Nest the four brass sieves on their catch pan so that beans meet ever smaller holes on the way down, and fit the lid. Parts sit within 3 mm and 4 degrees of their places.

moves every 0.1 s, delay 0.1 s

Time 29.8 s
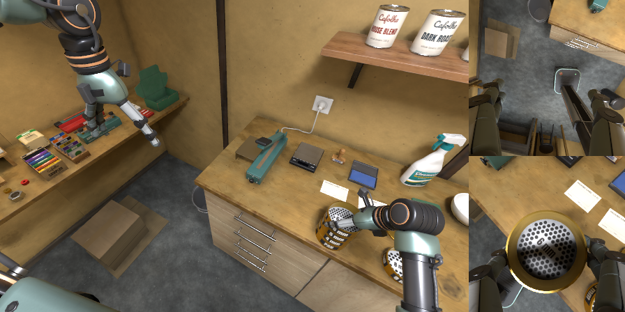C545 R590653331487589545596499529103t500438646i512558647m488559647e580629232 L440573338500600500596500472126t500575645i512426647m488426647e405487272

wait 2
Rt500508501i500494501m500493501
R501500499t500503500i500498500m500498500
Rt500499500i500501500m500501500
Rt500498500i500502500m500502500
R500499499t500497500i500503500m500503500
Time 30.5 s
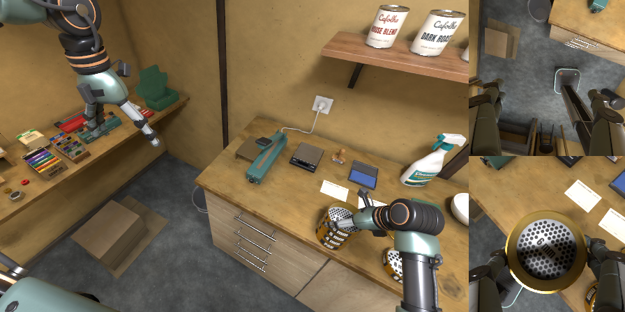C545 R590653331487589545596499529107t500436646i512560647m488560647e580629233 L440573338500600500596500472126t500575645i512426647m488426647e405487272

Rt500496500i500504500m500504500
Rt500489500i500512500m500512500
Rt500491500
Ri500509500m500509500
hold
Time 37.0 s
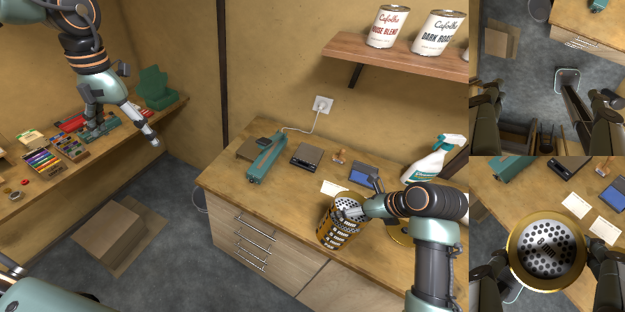C545 R590638331487589544596500529103t500439646i512559647m488559647e584626238 L440573338500600500596500472126t500575645i512426647m488426647e405487271

R500500498
R500504498
R500509497501500500500
R500509497
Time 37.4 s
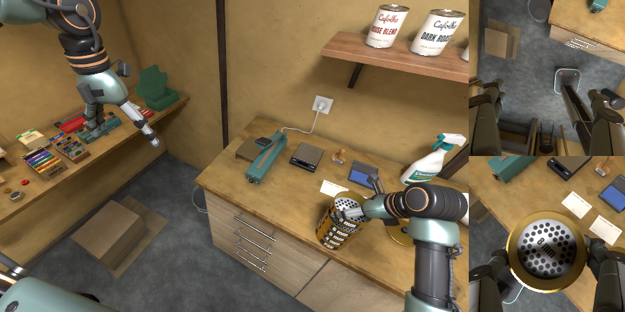C545 R590639331487589545596500529103t500439646i512559647m488559647e583627238 L440572338500600500596500472126t500575645i512426647m488426647e405487272

R500507498
R500505498
R500505498
R500504499
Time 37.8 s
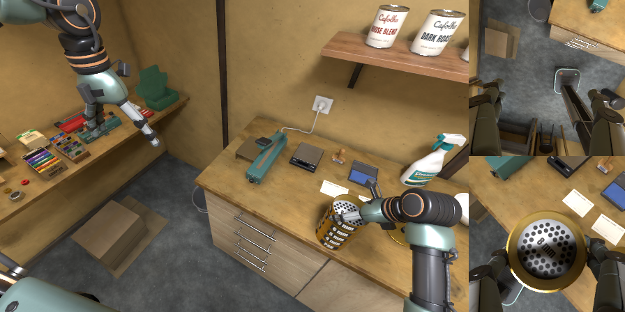C545 R590643331487588545596500529103t500439646i512559647m488559647e582627235 L440572338500600500596500472126t500575645i512426647m488426647e405487272

R500503499
hold
R500500498
R500500499
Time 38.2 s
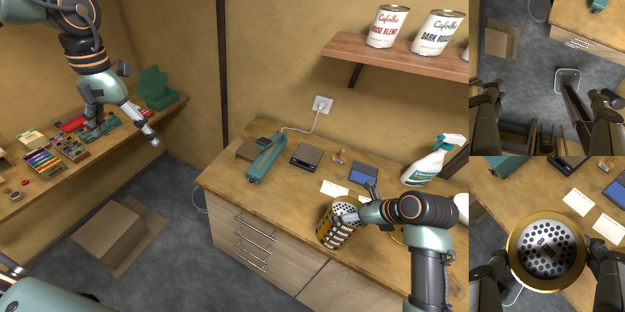C545 R590644331487588545596500529103t500439646i512559647m488559647e582628235 L440572338500600500596500472126t500575645i512426647m488426647e405487272

hold
Rt500508501i500494500m500493500
Rt500503500i500498500m500498500
R500499499t500499500i500501500m500501500
Rt500498500i500502500m500502500
R500497499t500497501i500503501m500503501
R500489499t500496500i500504500m500504500
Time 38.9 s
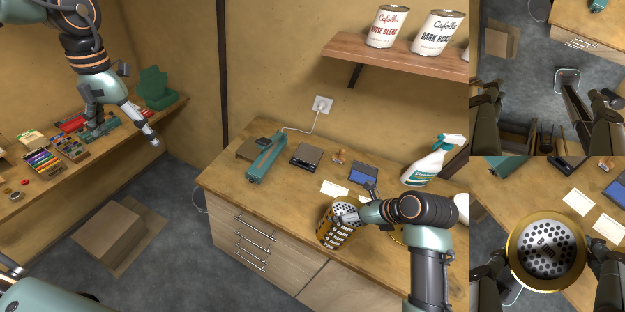C545 R590644331487588545596500529107t500437646i512560647m488560647e582628235 L440573338500600500596500472126t500575645i512426647m488426647e405487272

R500481499t500493500i500508500m500507500
R500476499m500507499
R500476498
R501483498i500502500
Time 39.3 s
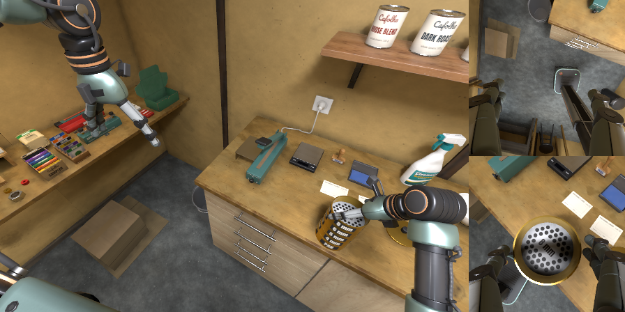C545 R590638331487588545596500529121t500430646i512568647m488567647e583627237 L440572338500600500596500472126t500575645i512426647m488426647e405487272

hold
hold
hold
hold
hold
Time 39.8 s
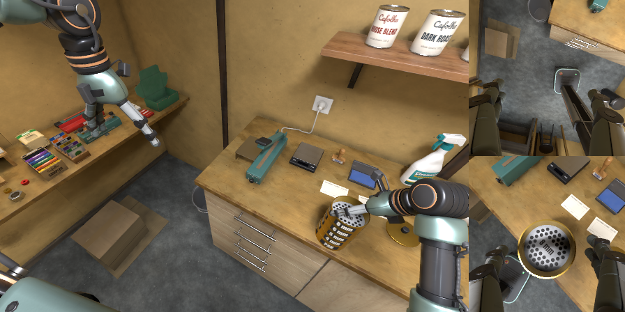C545 R590634331487588545596500529124t500429646i512570647m488569646e585626239 L440572338500600500596500472126t500575645i512426647m488426647e405487272

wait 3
R512492499500501500500t500508500i500492500m500491500
R525486500499502500500t500512500i500489500m500488500
R541488501499503500500t500511499i500489499m500488500
R551497501499503500500t500507499i500490499m500488500
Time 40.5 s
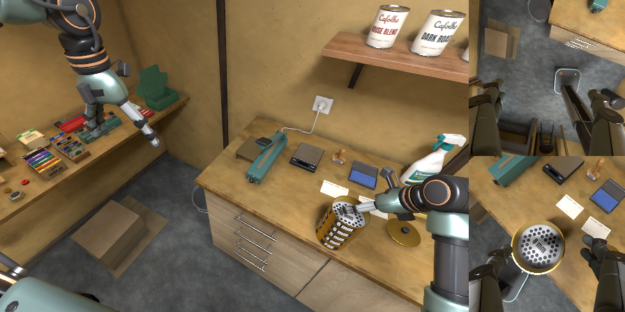C545 R599630331488589545596500527103t500439646i512560647m488559647e595621239 L440573338500600500596500472126t500575645i512426647m488426647e405487272

R556506500499503500500t500505500i500489500m500488500
R555511500499503500500t500505500i500488500m500488500
R553515501499503499500t500506500i500487500m500488500
R551518501499504499500t500508500i500488500m500488500
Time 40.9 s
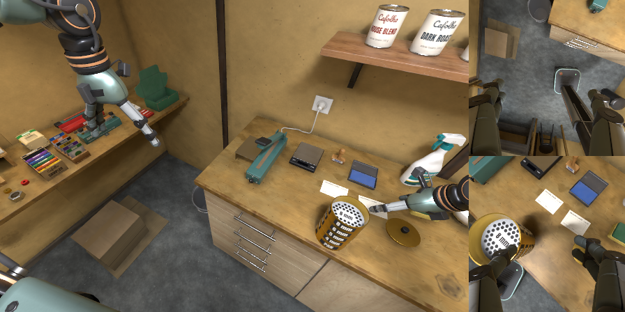C545 R619634332489589543597501523086t500445646i512548647m488547647e606615237 L440572338500600500596500472126t500575645i512426647m488426647e404488272

R548523501499504499500t500509500i500488500m500488500
R548527501499504499500t500509500i500488500m500490500
R543532501499503499500t500509500i500495500m500495500
R540537501499503499500t500509500i500495500m500496500
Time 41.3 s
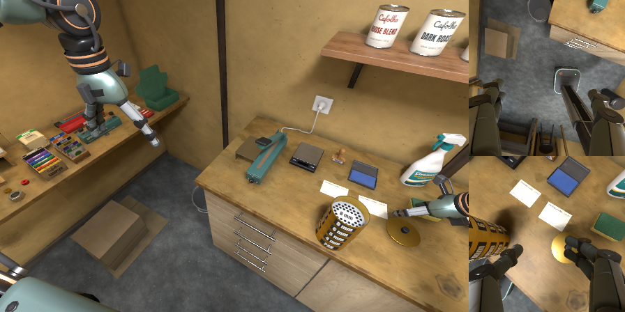C545 R640644333492590542598500518063t500455646i512535647m488534647e613610237 L440572338500600500596500472126t500575645i512426647m488426647e404488272

R532543500499503499500t500511500
R524546500499504499500t500501500
R514543499499503499500t500504499i500494499m500495499
R505533500499502499500t500501500i500499500m500499500
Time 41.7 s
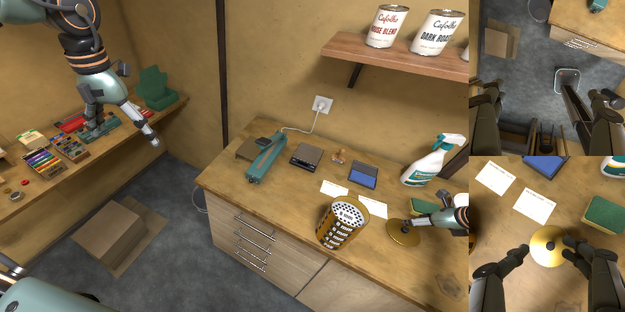C545 R653663334494591541599501513052t500463646i512532647m488531647e612607243 L440572338500600500596500472126t500575645i512426647m488426647e404488272

R501518499t500506499i500497499m500497499
R499505499t500503500i500502500m500502500
Rt500503500i500499500m500499500
R499499499i500502501m500502501
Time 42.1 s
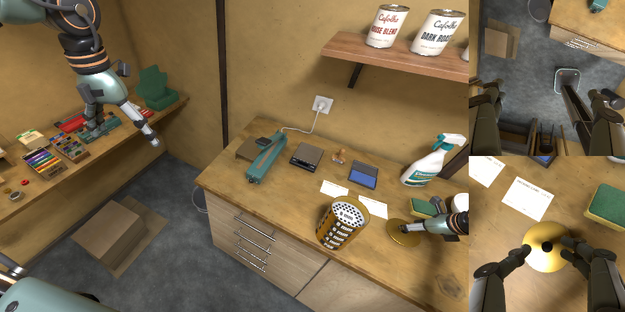C545 R654670334495591540599500512046t500467645i512529646m488529646e611608245 L440572338500600500596500472126t500575645i512426647m488426647e404488271

hold
R499500500t500504500i500496500m500496500
R499508500t500512500i500488500m500488500
R499516499t500512500i500488500m500488500
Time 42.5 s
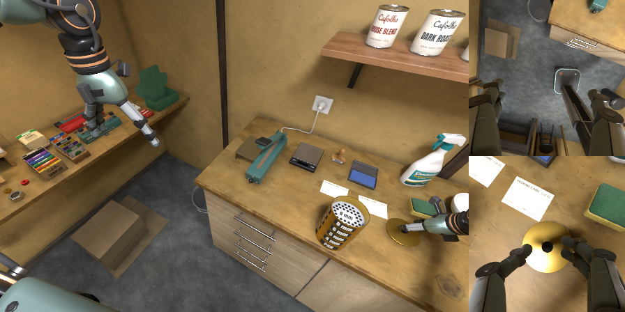C545 R654670334495591540599500512042t500470645i512529647m488529647e611608246 L440572338500600500596500472126t500575645i512426647m488426647e404488272

R499517498t500512500i500488500m500488500
R500512499t500509500i500492500m500492500
R500506499t500504499i500496499m500496499
R499502499t500509496i500492497m500492497
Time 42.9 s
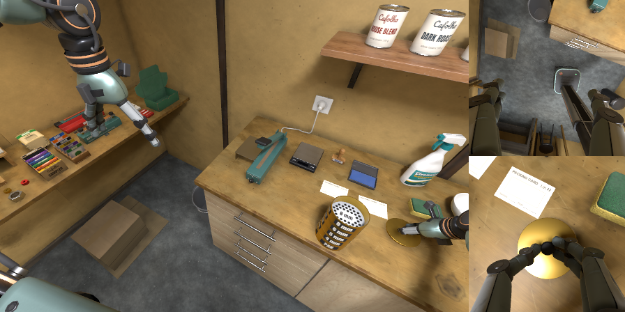C545 R654676334495591540599500512016t500483646i512516647m488516647e609608248 L440572338500600500596500472126t500575645i512426647m488426647e404487272

Rt500515493i500489495m500489495
Rm500489496
Rm500489496
hold
R500499498
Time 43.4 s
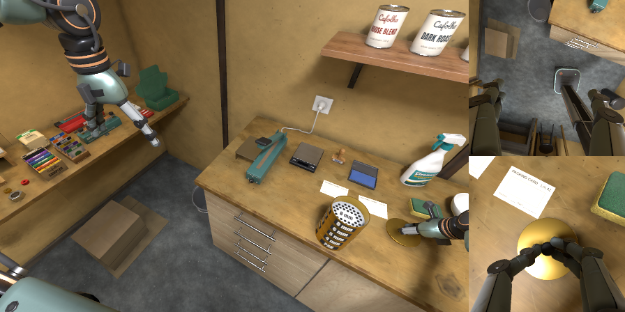C545 R654677334495591540599500512012t500484644i512514645m488514645e609608248 L440572338500600500596500472126t500575645i512426647m488426647e405487272

R500495498
R499484499t500511496i500492498m500491498
R498470499t500509497i500494498m500493498
R494457498
R489447498t500510496i500492497m500491497
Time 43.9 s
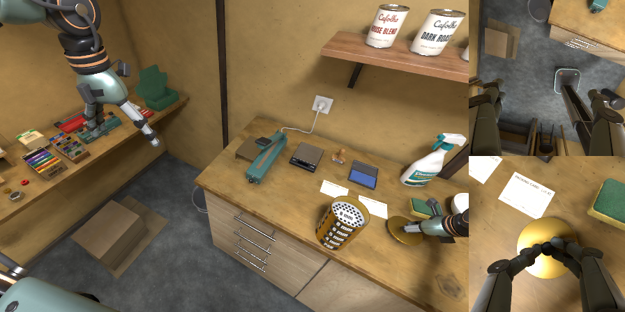C545 R653671334495591540599500512013t500484645i512514646m488514646e610608246 L440572338500600500596500472126t500575645i512426647m488426647e404487271

R481446499t500512495i500491497m500490496
R475447499t500514494i500490496m500489495
R467453498500500501500
R463457498i500490496m500489496
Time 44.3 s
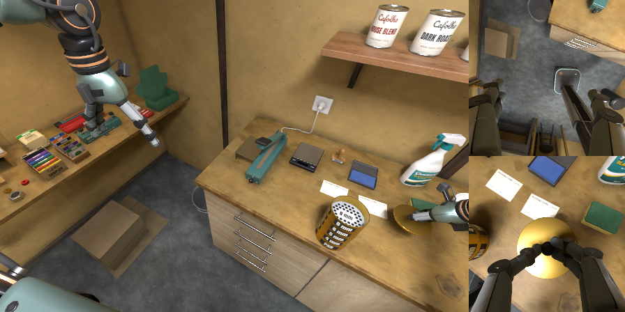C545 R647650334496591540599499512012t500484645i512514646m488514646e613609240 L440572338500600500596500472126t500575645i512426647m488426647e404488272

R458462498
R454466498
R450471497
R449476497
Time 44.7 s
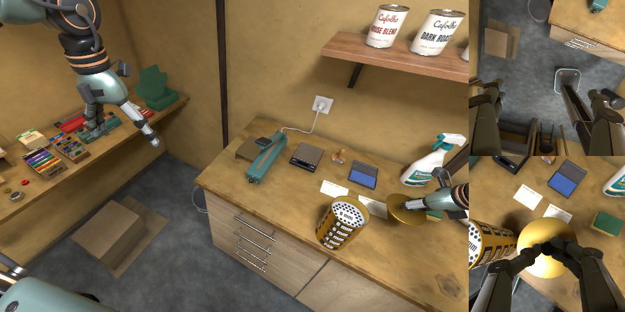C545 R630634333495591540599500512012t500485645i512514646m488514646e610611239 L440572338500600500596500472126t500575645i512426647m488426647e404487272

R447481498
R445485498
R444491498
R446498497
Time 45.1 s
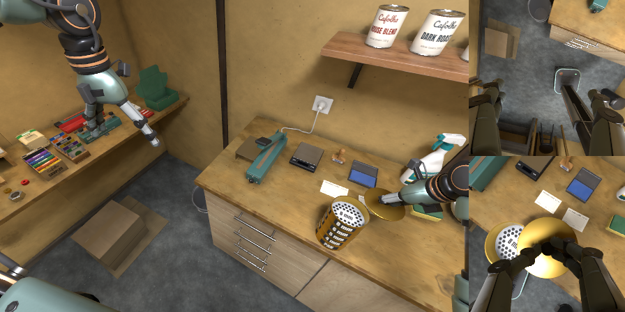C545 R608626332495591540599500512012t500485645i512514646m488514646e599618244 L440572338500600500596500472126t500575645i512426647m488426647e404487272

R456507497
R471512498
R486510498
hold
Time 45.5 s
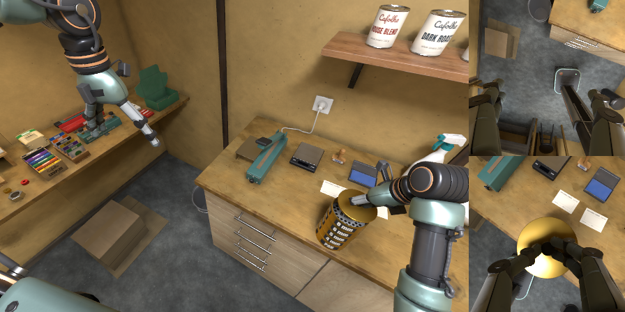C545 R590628331495591540599500512012t500485645i512514646m488514646e579624247 L440573338500600500596500472126t500575645i512426647m488426647e405487271

hold
hold
hold
hold
